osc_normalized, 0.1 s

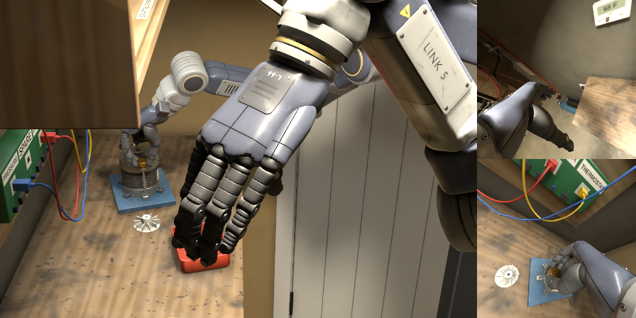R 452 -501 976, -1 0 -100, 77 -64 -1, 15, tips 15 31 124, 24 60 125, 6 63 125, -10 41 58, -21 40 53. L 626 279 1353, 4 -9 -100, -93 -36 -1, 96, tips 15 12 123, 21 -106 124, 4 -106 125, -13 -107 122, -28 -104 102. Base. Camera 850 722 1678, -40 -78 -48, -89 46 0

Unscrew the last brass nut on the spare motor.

[0.000, -0.006, -0.001, 0.011, -0.001, 0.288, 1.00, 0.000, 0.000, 0.000, 0.000, 0.000, 0.000, 0.000, 0.000, 0.000, 0.000, 0.000, 0.000, 0.000, 0.000, 0.000, 0.000, 0.000, 0.000, 0.000, 0.000, 0.000, -1.00, 0.000, 0.000, 0.000, 0.000, 0.000, 0.000, 0.000, 0.000, 0.000, 0.000, 0.000, 0.000, 0.000, 0.000, 0.000, 0.000, 0.000, 0.000]
